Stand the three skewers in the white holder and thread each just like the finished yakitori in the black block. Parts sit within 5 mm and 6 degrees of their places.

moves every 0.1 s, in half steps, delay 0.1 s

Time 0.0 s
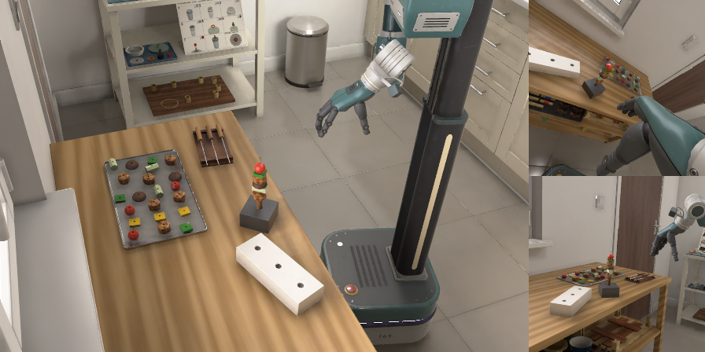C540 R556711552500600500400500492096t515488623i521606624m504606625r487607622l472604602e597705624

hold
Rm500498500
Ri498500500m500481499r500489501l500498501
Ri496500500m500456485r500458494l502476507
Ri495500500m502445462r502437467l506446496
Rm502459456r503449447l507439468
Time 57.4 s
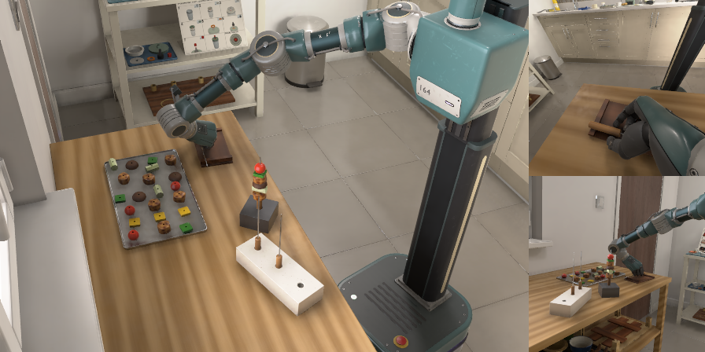C540 R456758610476580555596514523007t515531624i516562626m506543574r491540566l478539559e511678595

R504498499t500504500i501493500
Rt500501500i501496499
Rt500506498i501493497m500500498r500500499l501500499
R504498501t500509497i501491496m500500497r500500497l501500497
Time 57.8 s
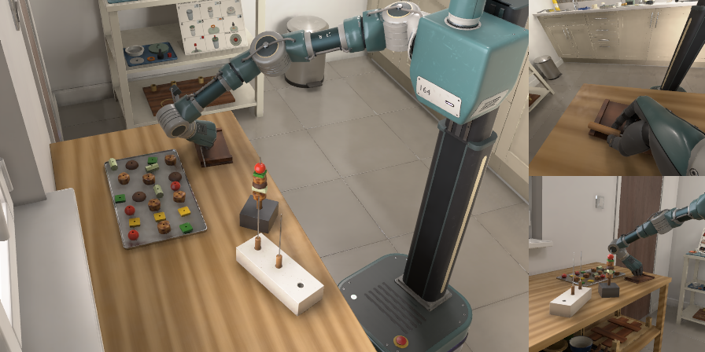C540 R456758610476580555596514523003t515532625i516557626m506543574r491540566l478539559e511679595

R504496501t501510497i501493497m500500497
R504490501t501510497i501491497m500500497r500500497l501500497
R506480499m500500497r500500497l501500498
R511466494498500502500m500500497l500500498
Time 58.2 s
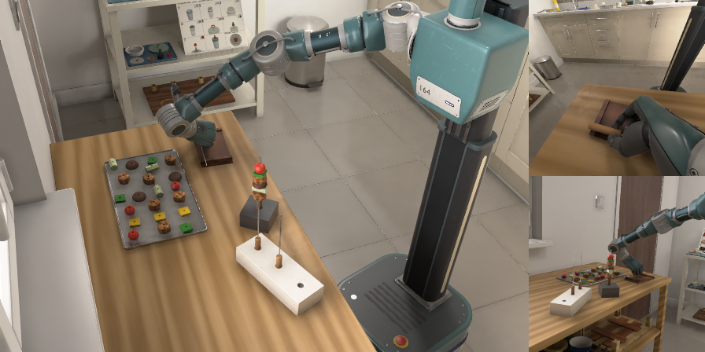C540 R456757610476580555596514523002t515533624i516557625m506544570r491540562l479539556e511678595

R518456487494502501500m500500497r499500497l500500498
R533452475486506500500
R545454461480508499500m500500497r500501497l500501498e503452555
R558458447474510498500
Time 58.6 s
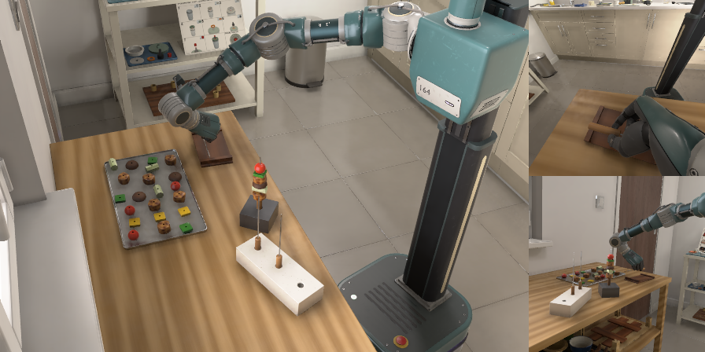C540 R460749606477584550597515520002t515533624i516557625m506544567r490540559l479539554e510670604

R565462438472512499500m500500497r500501498l500501498
R570466435469514501500
R570468433467514501500
R570466433467514501500t502509498m500501498r500501499l500501499
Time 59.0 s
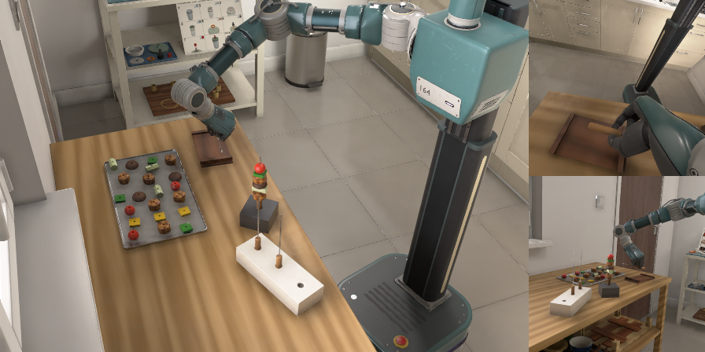C540 R474741592480592534598518508002t515533624i516558625m506544564r490541557l479541552e513663617

R570466433467512503500e519482546
R570468433467512503500
R572468431467512505500r499502499
R572468431467512505500
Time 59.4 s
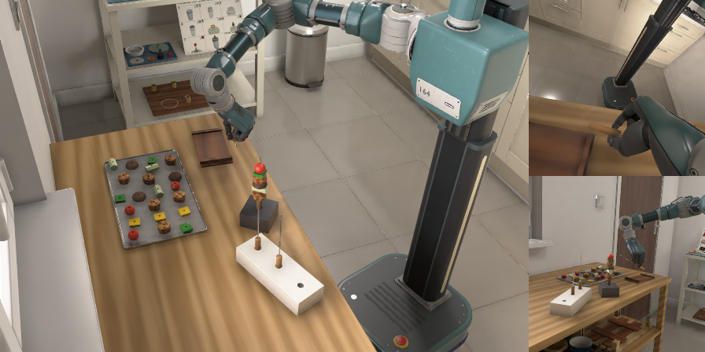C540 R487734578480597514598521496003t515533625i516557625m506545562r490542556l478541551e517659628

R572468431468512507500
R570470433468510507500
R572470431468510507500e520494528
R572470431468510509500e518490525
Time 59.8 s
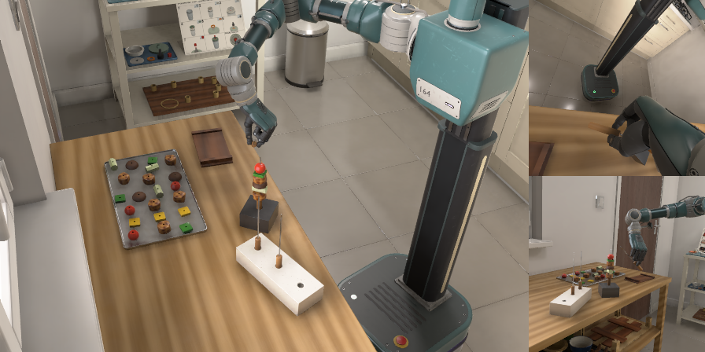C540 R502728564476597494596523484003t515533625i516557625m506545562r490543556l478542551e522658636

R572468431470510511500
R571468431470510511500
R571468431470510511500
R572470431469510513500
